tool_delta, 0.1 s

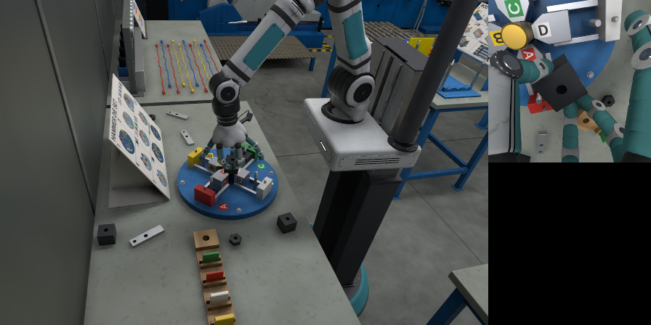R 16 676 844, 15 99 -3, -4 -2 -100, 30, tips 0 -41 146, 89 -29 145, 7 13 146, -7 12 146, -99 -32 140. Base. Camera 835, 5 62 78, 100 -8 0

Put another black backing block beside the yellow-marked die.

R469463482499500513486t500529487i501500500m494478487r509476484l500500500 B500500500
